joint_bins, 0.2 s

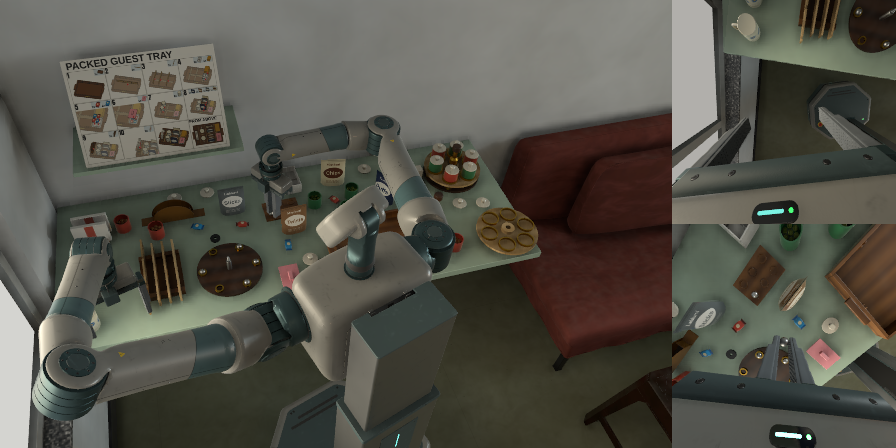R joints 91 23 -88 102 -90 92 -29, 580 -51 159, 1 -1 -100, -95 -30 -1, 16. L joints 19 122 -16 128 117 -76 25, 345 494 290, 0 0 -100, 0 -100 0, 128. Torso joints 665. Base. Camera -576 509 1558, 54 -38 -75, -54 -84 4

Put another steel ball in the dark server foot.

130 111 125 132 129 125 145 23 128 128 128 128 129 128 128 255 127 128 128 128
